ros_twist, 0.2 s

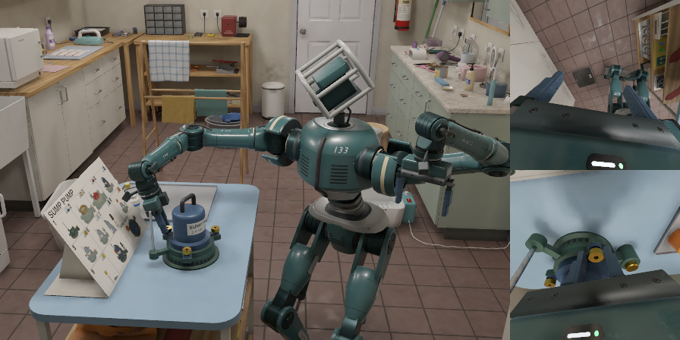R 503 -364 81, -19 23 -95, -77 -63 0, 33. L 331 402 319, 0 0 -100, 0 -100 0, 110. Base. Camera 1560 784 924, -74 -55 -39, -59 80 0

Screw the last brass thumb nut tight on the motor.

right_twist: {linear: {x: 0.001, y: 0.002, z: -0.002}, angular: {x: 0.01, y: 0.00, z: -0.15}}
right_gripper: {position: 0.019}
left_twist: {linear: {x: 0.000, y: 0.000, z: 0.000}, angular: {x: 0.00, y: 0.00, z: 0.00}}
left_gripper: {position: 0.110}
cmd_vel: {linear: {x: 0.000, y: 0.000}, angular: {z: 0.00}}
